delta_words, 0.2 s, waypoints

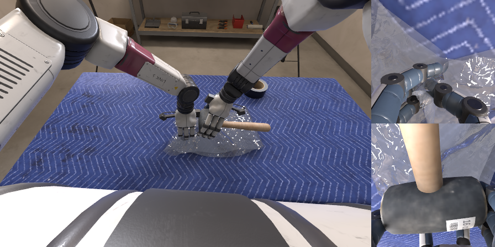R 79 496 397, -38 92 3, -7 0 -100, 103, tips 0 -60 146, 23 60 147, 0 61 147, -23 61 147. L -1 558 389, 0 100 -1, -9 1 100, 0, tips 0 -2 141, 23 2 143, 0 -17 148, -23 -5 144. Camera 579, 0 79 62, 100 0 0

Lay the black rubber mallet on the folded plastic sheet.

R left 4 down 22 near 1 tipaway 0 close 14t500518501i500489501m500488502r500488502 L down 1 near 1t500491495i500500500m500515495r500500500
